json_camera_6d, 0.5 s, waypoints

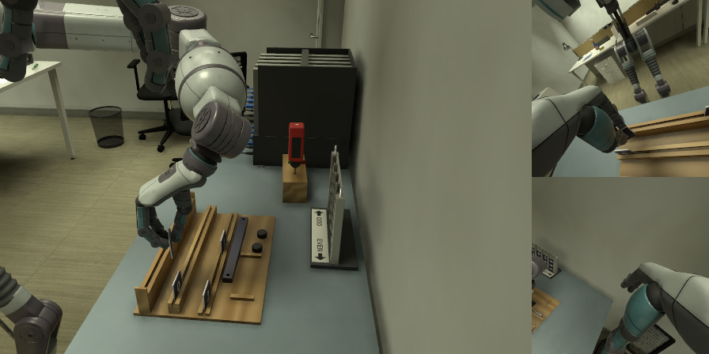R -170 -105 395, 0 88 47, 100 4 -7, 119, tips 21 -14 152, 30 130 154, 6 130 155. L -195 117 850, 1 88 47, 97 -12 22, 0, tips 21 -47 153, 29 -67 154, 6 -68 154. Base. Camera 1433, 0 -88 -47
{"right": {"position": [-0.170, -0.105, 0.395], "rotation": [0.083, -0.469, 0.879, 0.997, 0.039, -0.074], "gripper": 0.119, "thumb": [0.021, -0.014, 0.152], "index": [0.030, 0.130, 0.154], "middle": [0.006, 0.130, 0.155]}, "left": {"position": [-0.195, 0.117, 0.850], "rotation": [-0.248, -0.450, 0.858, 0.969, -0.121, 0.217], "gripper": 0.000, "thumb": [0.021, -0.047, 0.153], "index": [0.029, -0.067, 0.154], "middle": [0.006, -0.068, 0.154]}, "base": [0.000, 0.000, 0.000]}

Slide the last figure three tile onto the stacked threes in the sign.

{"right": {"position": [-0.170, -0.105, 0.395], "rotation": [0.084, -0.468, 0.880, 0.996, 0.039, -0.074], "gripper": 0.119, "thumb": [0.021, -0.014, 0.152], "index": [0.030, 0.130, 0.154], "middle": [0.006, 0.130, 0.155]}, "left": {"position": [-0.117, 0.058, 0.881], "rotation": [-0.742, -0.294, 0.602, 0.670, -0.348, 0.655], "gripper": 0.000, "thumb": [0.023, -0.059, 0.149], "index": [0.029, -0.057, 0.151], "middle": [0.006, -0.064, 0.152]}, "base": [0.000, 0.000, 0.000]}
